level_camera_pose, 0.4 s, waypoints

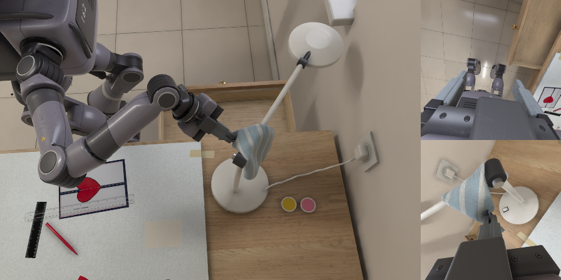R 34 818 350, 66 73 -16, -62 41 -67, 2. L -120 722 795, 0 100 0, 6 0 -100, 94. Camera 1186, -1 92 38, 100 1 0
R508705338566573484438541433002 L470680449500600500506500400094

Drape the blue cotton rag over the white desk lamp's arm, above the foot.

R508705338566573484438541433040
